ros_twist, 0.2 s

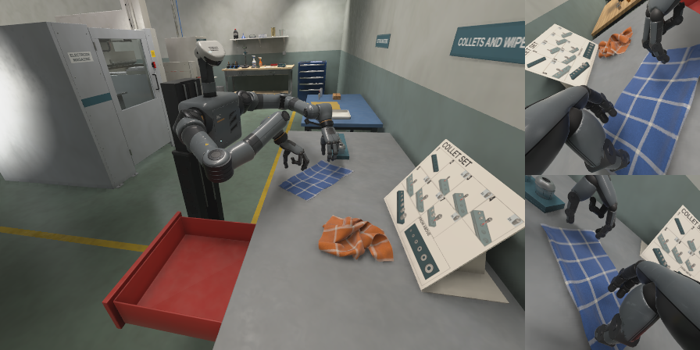R 465 0 932, -1 -1 -100, 98 19 -1, 58, tips 17 9 123, 27 84 125, 6 84 125, -13 40 67. L 579 164 931, 0 0 -100, -62 79 0, 57, tips 17 -10 123, 27 -84 124, 6 -84 125, -13 -40 67. Base. Camera 764 -947 1430, -39 79 -48, 91 42 -5

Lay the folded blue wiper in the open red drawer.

right_twist: {linear: {x: 0.037, y: 0.085, z: 0.012}, angular: {x: 0.01, y: 0.00, z: 0.63}}
right_gripper: {position: 0.058}
right_thumb: {thumb_x: 0.000, thumb_y: 0.000, thumb_z: 0.000}
right_index: {index_x: 0.000, index_y: 0.000, index_z: 0.000}
right_middle: {middle_x: 0.000, middle_y: 0.000, middle_z: 0.000}
right_ring: {ring_x: 0.000, ring_y: 0.000, ring_z: 0.000}
left_twist: {linear: {x: 0.049, y: -0.117, z: 0.015}, angular: {x: 0.01, y: 0.01, z: -0.71}}
left_gripper: {position: 0.058}
left_thumb: {thumb_x: 0.000, thumb_y: 0.000, thumb_z: 0.000}
left_index: {index_x: 0.000, index_y: 0.000, index_z: 0.000}
left_middle: {middle_x: 0.000, middle_y: 0.000, middle_z: 0.000}
left_ring: {ring_x: 0.000, ring_y: 0.000, ring_z: 0.000}
cmd_vel: {linear: {x: 0.000, y: 0.000}, angular: {z: 0.00}}
